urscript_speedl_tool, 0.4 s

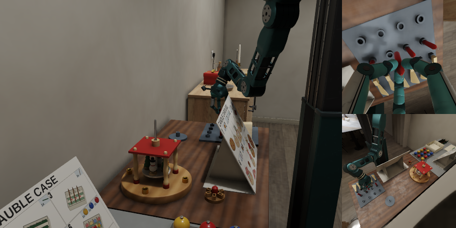R 258 474 1588, 8 98 17, 88 -15 45, 9, tips 0 -11 152, 12 7 152, -12 7 152. Base. Camera 612, 0 29 96, 100 1 0

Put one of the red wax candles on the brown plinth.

speedl(in_tool([0.119, -0.065, -0.184, -0.05, 0.27, 0.08]), a=5)
rq_move(255)
set_thumb([0.000, 0.000, 0.000])
set_index([0.000, 0.000, 0.000])
set_middle([0.000, 0.000, 0.000])
set_base([0.000, 0.000, 0.000])
